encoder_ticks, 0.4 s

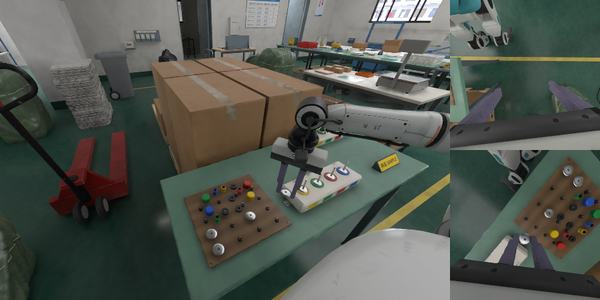R joints 74 92 -75 122 -90 88 -83, 329 -416 105, 0 1 -100, 92 40 0, 33. L joints 141 60 -124 101 -65 97 -144, 417 342 281, 0 0 -100, 0 100 0, 128. Torso joints 351. Base. Camera 141 -50 528, 66 -46 -59, -58 -82 0
2887,3095,1195,3439,1025,3054,1102,33,3650,2729,642,3201,1312,3154,408,128,351,0,0,2048

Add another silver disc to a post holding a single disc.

2873,3160,1213,3289,1046,3055,890,27,3650,2728,641,3201,1312,3154,408,128,351,0,0,2048
